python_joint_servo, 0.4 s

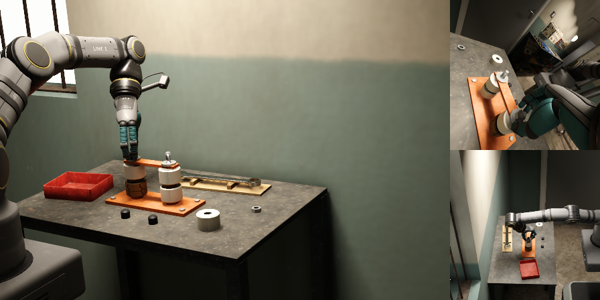R joints -27 60 -38 48 15 112 150, 505 46 908, 0 0 -100, -89 -46 0, 26, tips 13 20 104, 20 59 105, 5 58 105. Torso joints 493. Base. Camera -610 -860 1319, 82 50 -28, 51 -86 -6
arm.servo_j([-0.475, 1.046, -0.663, 0.844, 0.258, 1.963, 2.615])
arm.gripper.move(0.026)
arm.move_thumb(0.013, 0.020, 0.104)
arm.move_index(0.020, 0.059, 0.105)
arm.move_middle(0.005, 0.058, 0.105)
torso.move(0.493)
base.move(0.000, 0.000, 0.000)

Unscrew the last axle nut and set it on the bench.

arm.servo_j([-0.472, 1.048, -0.663, 0.838, 0.260, 1.966, 2.617])
arm.gripper.move(0.016)
arm.move_thumb(0.013, 0.027, 0.105)
arm.move_index(0.020, 0.050, 0.105)
arm.move_middle(0.005, 0.050, 0.105)
